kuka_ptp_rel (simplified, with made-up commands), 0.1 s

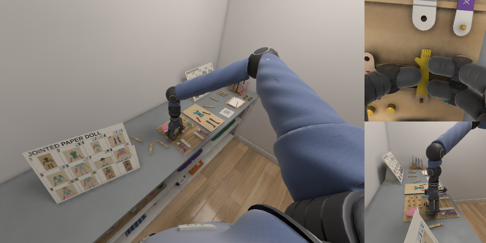R joints 96 28 -117 104 -65 -1 44, 724 -109 10, 0 0 -100, -51 86 0, 5, tips 0 -16 159, 15 12 161, -15 12 161. Torso joints 714. Base. Camera 137 -23 729, 70 -16 -69, -22 -97 0

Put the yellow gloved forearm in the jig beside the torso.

PTP_REL {A1 0.19, A2 0.11, A3 0.10, A4 0.19, A5 -0.15, A6 0.11, A7 0.07}
GRIP(0.0)
SET_middle({middle_x 0.0, middle_y -1.3, middle_z -0.1})
